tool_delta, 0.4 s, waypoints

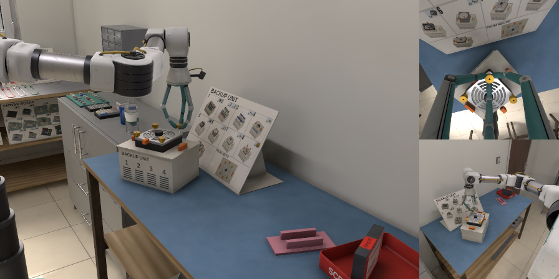R -101 450 1367, 0 100 0, -23 0 -97, 15, tips 0 -14 198, 13 8 199, -12 7 199. Base. Camera 1463, 0 35 94, 100 -1 0

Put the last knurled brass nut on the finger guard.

R499500504500500500485t500511496i480490491m519493493
